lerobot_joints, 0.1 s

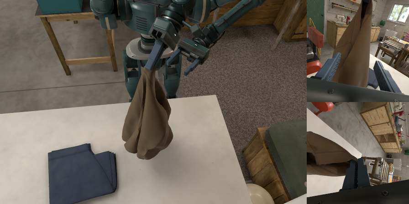R joints 138 -1 -114 64 -92 97 1, 568 -71 616, 63 -52 -58, 44 -38 81, 3. L joints -39 136 40 136 157 33 140, 454 42 482, 68 -72 -10, -73 -69 0, 69. Torso joints 501. Base. Camera 1025 -118 1086, -57 7 -82, 12 99 0
{"right_j1.pos": 138.3, "right_j2.pos": -1.3, "right_j3.pos": -114.4, "right_j4.pos": 64.1, "right_j5.pos": -91.5, "right_j6.pos": 97.0, "right_j7.pos": 0.8, "right_grip.pos": 3, "left_j1.pos": -39.0, "left_j2.pos": 136.0, "left_j3.pos": 39.7, "left_j4.pos": 136.0, "left_j5.pos": 157.3, "left_j6.pos": 33.3, "left_j7.pos": 139.6, "left_grip.pos": 63, "t1.pos": 500.6, "forward.pos": 0.0, "left.pos": 0.0, "turn_left.pos": 0.0}

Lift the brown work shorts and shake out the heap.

{"right_j1.pos": 138.4, "right_j2.pos": -1.3, "right_j3.pos": -114.4, "right_j4.pos": 64.2, "right_j5.pos": -91.6, "right_j6.pos": 97.1, "right_j7.pos": 0.8, "right_grip.pos": 2, "left_j1.pos": -38.9, "left_j2.pos": 136.0, "left_j3.pos": 39.7, "left_j4.pos": 136.0, "left_j5.pos": 157.3, "left_j6.pos": 33.3, "left_j7.pos": 139.6, "left_grip.pos": 63, "t1.pos": 500.6, "forward.pos": -0.3, "left.pos": 0.0, "turn_left.pos": 0.0}
